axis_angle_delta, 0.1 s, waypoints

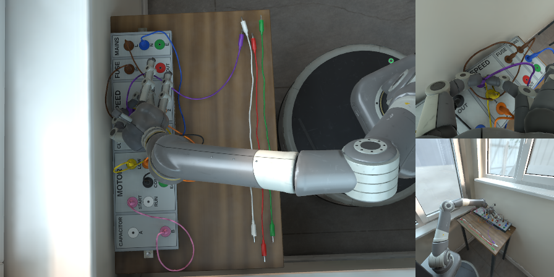R 710 -291 74, 19 -68 -71, -90 -41 16, 5, tips 0 -17 158, 30 124 157, 0 11 159, -30 123 158. Base. Camera 614 12 1373, -4 -11 -99, -90 43 -1

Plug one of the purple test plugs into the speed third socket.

position: 0.0 0.0 -0.4; rotation: -0.97 -0.17 -0.15 0.6; gripper: 0.0; thumb: 0.0 1.9 -1.2; index: 0.0 -0.5 0.4; middle: 0.0 -2.5 -1.8; ring: 0.0 -0.6 0.5
base: 0.0 0.0 0.0
